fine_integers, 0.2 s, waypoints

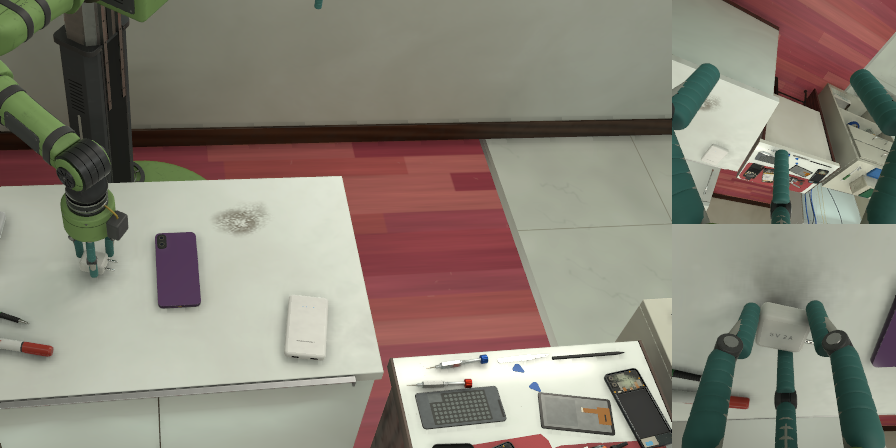R 332 -591 36, 0 0 -100, 44 90 0, 42. L 410 -47 290, 0 0 -100, 0 100 0, 102. Camera 978 -1334 1323, -20 61 -77, 89 44 13
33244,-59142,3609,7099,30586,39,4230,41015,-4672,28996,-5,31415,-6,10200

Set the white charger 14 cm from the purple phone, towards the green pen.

32686,-59895,1811,6938,30620,16,262,41042,-4670,28980,0,31418,-5,10200
